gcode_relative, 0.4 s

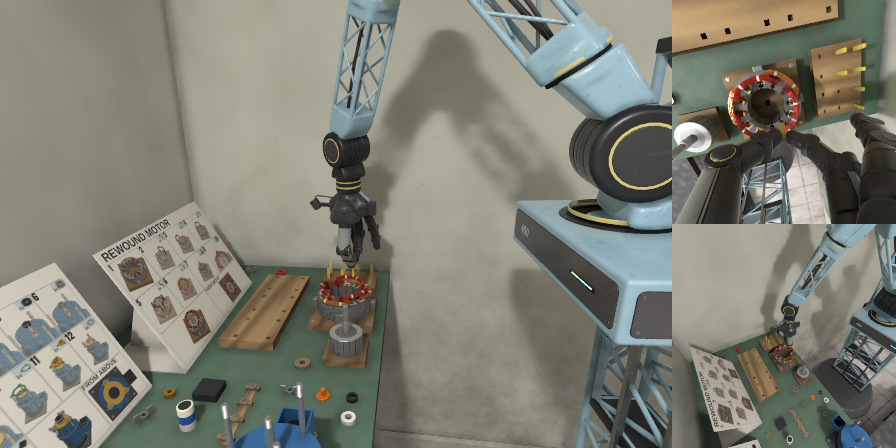R 499 -285 913, -3 -9 -100, -33 -94 9, 2, tips 0 -14 175, 30 95 176, 0 12 177, -30 95 176. Base. Camera 438 640 1292, 10 -95 -30, -99 -10 -4

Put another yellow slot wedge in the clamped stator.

G91 G1 X-14.3 Y19.0 Z-22.2 A0.0 B0.3 C11.9 S0.0
